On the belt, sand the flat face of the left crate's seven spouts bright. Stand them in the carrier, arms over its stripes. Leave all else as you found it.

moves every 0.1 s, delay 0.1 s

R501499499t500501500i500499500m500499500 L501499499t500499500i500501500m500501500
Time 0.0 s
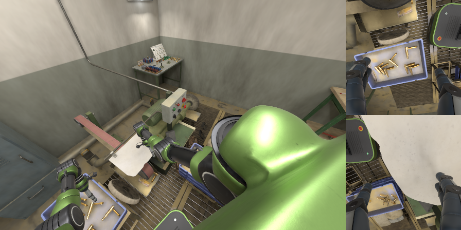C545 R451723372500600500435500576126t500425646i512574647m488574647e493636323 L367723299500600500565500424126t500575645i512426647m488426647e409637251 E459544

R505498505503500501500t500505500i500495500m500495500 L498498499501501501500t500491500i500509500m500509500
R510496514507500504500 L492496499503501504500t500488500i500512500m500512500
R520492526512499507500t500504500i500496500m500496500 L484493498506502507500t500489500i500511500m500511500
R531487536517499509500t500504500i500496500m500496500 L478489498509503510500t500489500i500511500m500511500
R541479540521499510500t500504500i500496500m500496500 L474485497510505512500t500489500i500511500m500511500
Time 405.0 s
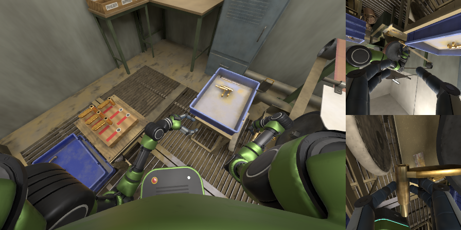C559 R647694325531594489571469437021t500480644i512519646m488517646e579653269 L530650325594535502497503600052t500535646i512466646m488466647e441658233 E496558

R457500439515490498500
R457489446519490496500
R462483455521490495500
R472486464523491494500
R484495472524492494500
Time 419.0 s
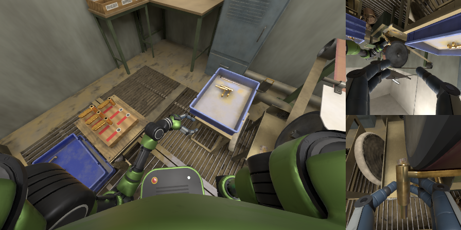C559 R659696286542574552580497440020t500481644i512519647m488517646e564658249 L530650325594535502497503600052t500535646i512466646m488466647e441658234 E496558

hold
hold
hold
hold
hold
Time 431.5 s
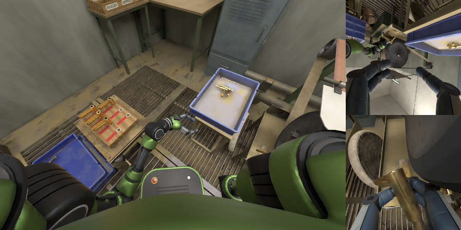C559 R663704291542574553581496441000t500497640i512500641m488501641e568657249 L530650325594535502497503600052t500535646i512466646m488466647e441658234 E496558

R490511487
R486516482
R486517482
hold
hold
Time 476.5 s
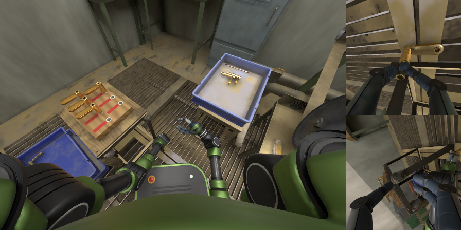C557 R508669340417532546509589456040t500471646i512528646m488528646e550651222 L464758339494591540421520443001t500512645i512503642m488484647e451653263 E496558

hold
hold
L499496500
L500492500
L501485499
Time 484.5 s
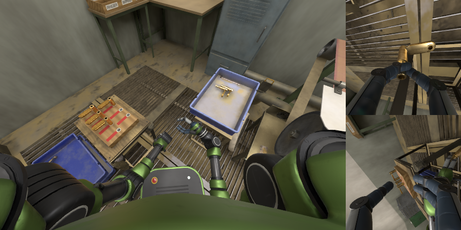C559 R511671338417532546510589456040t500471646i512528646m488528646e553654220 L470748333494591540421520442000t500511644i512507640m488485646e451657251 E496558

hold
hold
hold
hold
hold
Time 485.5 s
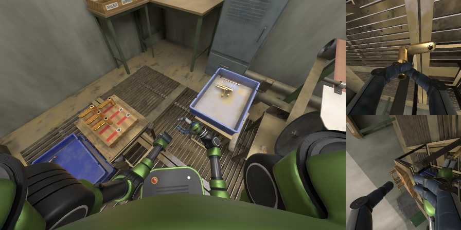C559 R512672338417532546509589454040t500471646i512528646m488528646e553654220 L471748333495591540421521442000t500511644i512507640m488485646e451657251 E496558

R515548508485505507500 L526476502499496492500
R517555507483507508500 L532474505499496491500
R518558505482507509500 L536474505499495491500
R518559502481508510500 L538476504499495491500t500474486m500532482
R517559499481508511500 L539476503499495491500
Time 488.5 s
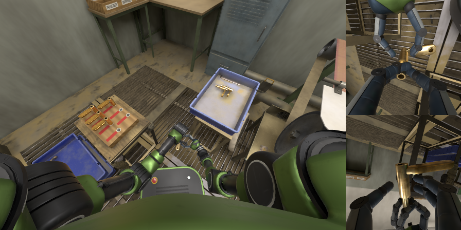C559 R520738336412518544462531413040t500471646i512528646m488528646e556658254 L512724333517592536443539428000t500512645i512507640m488486646e459655258 E496558

R491501504
hold
hold
hold
R500499499
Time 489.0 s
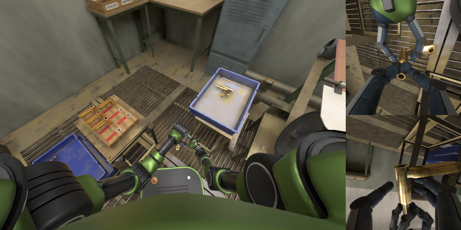C559 R517739337412518544462531413040t500471646i512528646m488528646e556658258 L512724333517592536443539428000t500512645i512507640m488486646e459655258 E496558

hold
hold
hold
hold
hold
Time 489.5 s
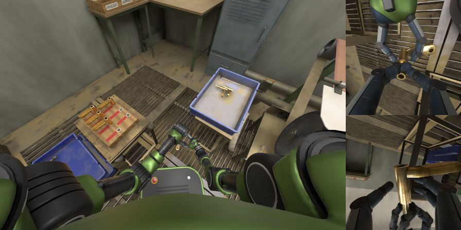C559 R517739337412518544462530412040t500471646i512528646m488528646e556658257 L512724333517592536443539428000t500512645i512507640m488486646e459655258 E496558

hold
hold
hold
hold
hold
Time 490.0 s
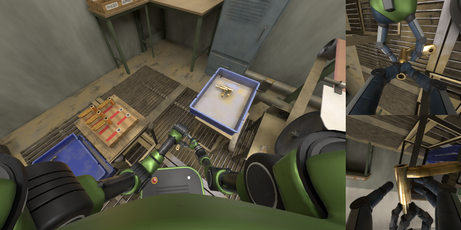C559 R517739337412518544462531412040t500471646i512528646m488528646e556658257 L512724333517592536443539428000t500512645i512507640m488486646e459655258 E496558

hold
hold
hold
hold
hold
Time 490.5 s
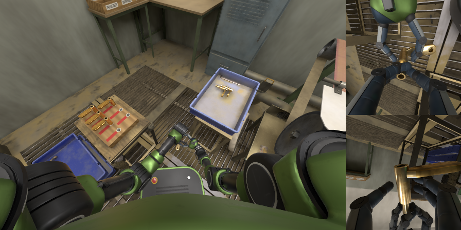C559 R517739337412518544462531412040t500471646i512528646m488528646e556658257 L512724333517592536443539428000t500512645i512507640m488486646e459655258 E496558

Lt500475486m500533481
hold
hold
hold
hold
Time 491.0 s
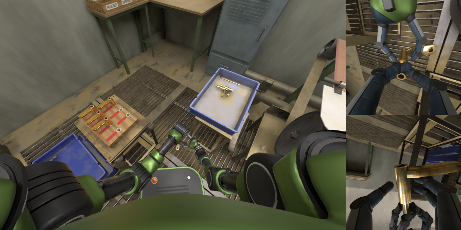C559 R517739337412518544462531412040t500471646i512528646m488528646e556658257 L512724333517592536443539428000t500512645i512507640m488486646e459655258 E496558

hold
hold
hold
Rt500505500i500496500m500496500
R499498499501500499500
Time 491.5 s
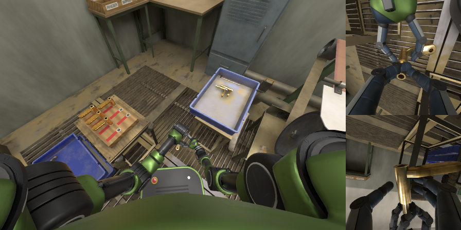C559 R517739337412518544462531412040t500471646i512528646m488528646e556658257 L512724333517592536443539428000t500512645i512507640m488486646e459655258 E496558

Rt500505500i500496500m500496500
Rt500505500i500496500m500496500
Rt500505500i500496500m500496500
Rt500505500i500496500m500496500
Rt500505500i500496501m500496501
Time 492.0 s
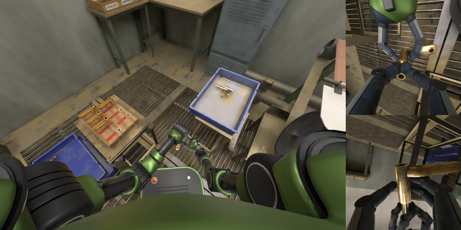C559 R517739337412518544463531413026t500479646i512522646m488522646e556658256 L512724333517592536443539428000t500512645i512507640m488486646e459655258 E496558

Rt500500499i500496500m500496500
Rt500505498i500498499m500497499
Rt500513495i500493497m500492497
Rt500520492i500488495m500488495
Rt500519492i500487495m500487495
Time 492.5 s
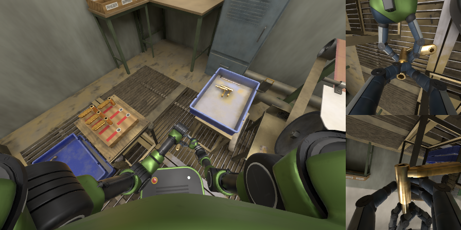C559 R517739337412518544463532413021t500481645i512520646m488520646e556658256 L512724333517592536443539428000t500512645i512507640m488486646e459655258 E496558

Rt500519492i500486495m500486495
hold
Rt500518493 L499498500
Rt500512495i500491497m500491497
Rt500503499i500498499m500498499
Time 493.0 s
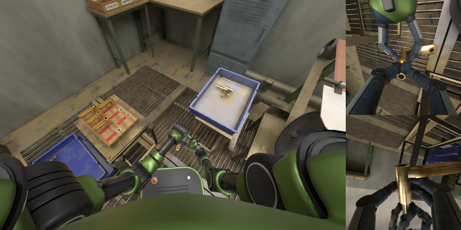C559 R517739337412518544463531413020t500482645i512520646m488519646e556658256 L512724333517592536443539428000t500512645i512507640m488486646e459655258 E496558

Rt500499500i500501500m500501500
Rt500498500i500502500m500502500
Rt500497500i500503500m500503500
hold
Ri500501500
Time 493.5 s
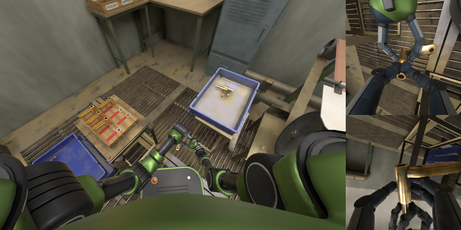C559 R517739337412518544463531413027t500478645i512523646m488522646e556658256 L512724333517592536443539428000t500512645i512507640m488486646e459655258 E496558

Ri500499500
hold
R500499499
R501499499
hold
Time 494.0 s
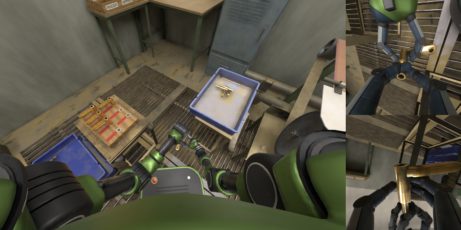C559 R517739337412518544463531413028t500477645i512522646m488523646e556658256 L512724333517592536443539428000t500512645i512507640m488486646e459655258 E496558

hold
hold
hold
Rt500504500i500497500m500496500
R500499500i500497500
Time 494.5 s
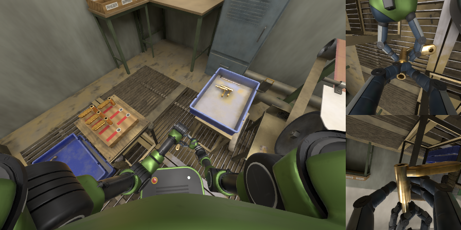C559 R517739337412518544463531413028t500477645i512522646m488523646e556658256 L512724333517592536443539428000t500512645i512507640m488486646e459655258 E496558

Rt500501500i500497500m500496500
Rt500498500i500502500m500499500
Rt500507498i500496499m500495499
Rt500515495i500490497m500490497
Rt500520492i500486495m500485494
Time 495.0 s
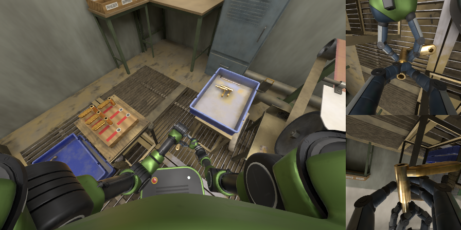C559 R518739337412518544463531413023t500480645i512520646m488520647e556658256 L512724333517592536443539428000t500512645i512507640m488486646e459655258 E496558

Rt500518493
Ri500486496m500485495
hold
hold
hold
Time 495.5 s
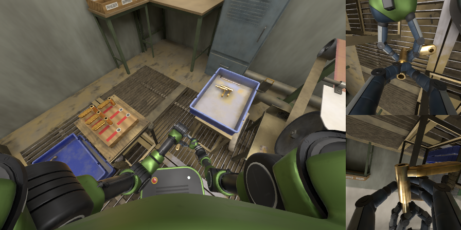C559 R518739337412518544463531413021t500481645i512520646m488520646e556658256 L512724333517592536443539428000t500512645i512507640m488486646e459655258 E496558

hold
hold
hold
hold
hold
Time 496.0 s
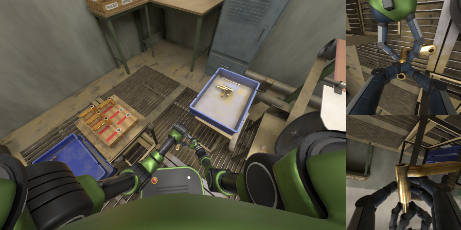C559 R518739337412518544463531413021t500481645i512520646m488520646e556658256 L512724333517592536443539428000t500512645i512507640m488486646e459655258 E496558

hold
hold
hold
hold
hold
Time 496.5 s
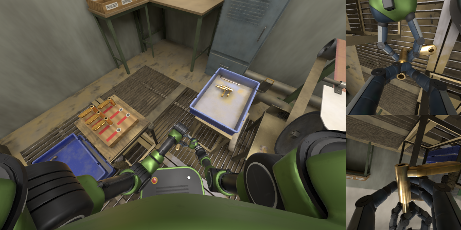C559 R518739337412518544463531413021t500481645i512520646m488520646e556658256 L512724333517592536443539428000t500512645i512507640m488486646e459655258 E496558

hold
hold
hold
hold
hold
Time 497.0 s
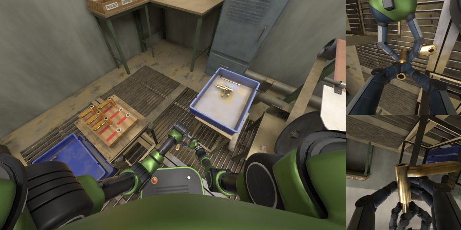C559 R518739337412518544463531413021t500481645i512520646m488520646e556658256 L512724333517592536443539428000t500512645i512507640m488486646e459655258 E496558

hold
hold
hold
hold
hold
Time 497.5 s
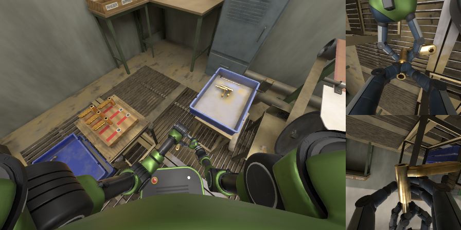C559 R518739337412518544463531413021t500481645i512520646m488520646e556658256 L512724333517592536443539428000t500512645i512507640m488486646e459655258 E496558

hold
Ri500485495
hold
hold
hold
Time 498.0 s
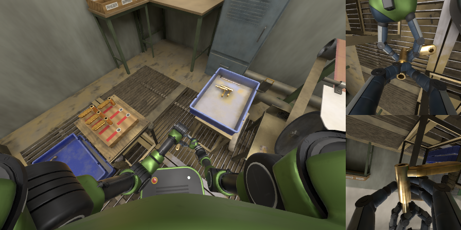C559 R518739337412518544463531413021t500481645i512520646m488519646e556658256 L512724333517592536443539428000t500512645i512507640m488486646e459655258 E496558

hold
hold
hold
hold
hold
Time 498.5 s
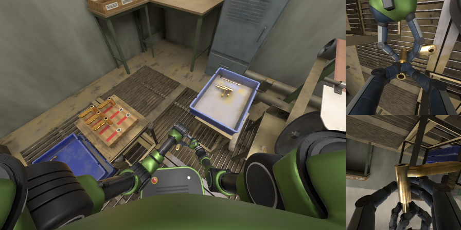C559 R518739337412518544463531413021t500481645i512520646m488519646e556658256 L512724333517592536443539428000t500512645i512507640m488486646e459655258 E496558

Lt500475487m500533480
hold
hold
hold
hold
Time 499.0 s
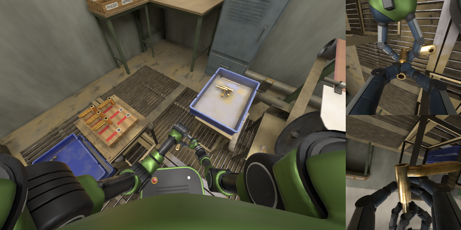C559 R518739337412518544463531413021t500481645i512520646m488519646e556658256 L512724333517592536443539428000t500512645i512507640m488486646e459655258 E496558

hold
hold
hold
hold
hold
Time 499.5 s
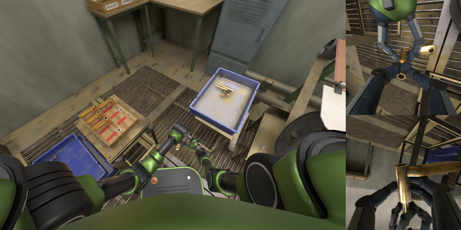C559 R518739337412518544463531413021t500481645i512520646m488519646e556658256 L512724333517592536443539428000t500512645i512507640m488486646e459655258 E496558

hold
hold
hold
hold
hold
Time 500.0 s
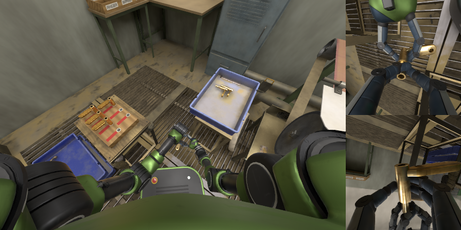C559 R518739337412518544463531413021t500481645i512520646m488519646e556658256 L512724333517592536443539428000t500512645i512507640m488486646e459655258 E496558

hold
hold
hold
hold
hold
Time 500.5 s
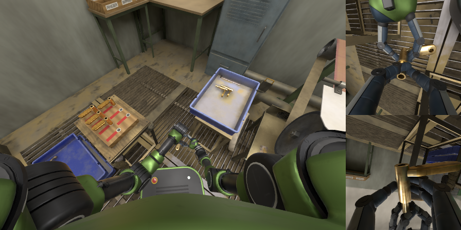C559 R518739337412518544463531413021t500481645i512520646m488519646e556658256 L512724333517592536443539428000t500512645i512507640m488486646e459655258 E496558

hold
Rt500516494i500485494 L500500500t500487494i500505497m500518492
Lt500499500i500501500m500501500
Lt500501500i500498500m500499500
Lt500502500i500497500m500498500
